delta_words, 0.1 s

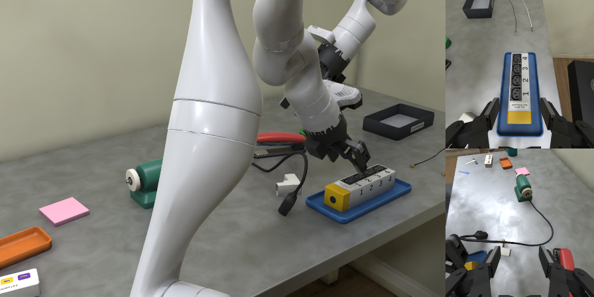R 161 363 1076, -61 76 -23, -35 0 94, 63. L 252 435 940, 49 78 38, 62 0 -79, 66. Camera 546, 0 40 92, 100 0 0

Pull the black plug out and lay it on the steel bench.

R right 0 L left 14 up 35 near 10 tipaway 0
